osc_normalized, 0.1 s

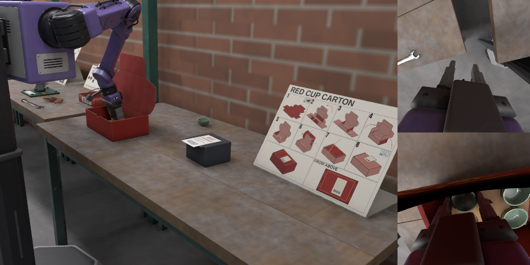R 433 21 36, 24 -5 -97, -20 -98 0, 62. L 305 424 143, 14 -1 -99, -60 -80 -8, 40. Base. Camera -601 -1311 509, 73 61 -31, 64 -77 2

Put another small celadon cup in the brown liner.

[0.003, -0.002, 0.120, 0.000, 0.000, 0.000, -0.33, 0.000, 0.000, 0.000, 0.000, 0.000, 0.000, 0.15, 0.000, 0.000, 0.000]
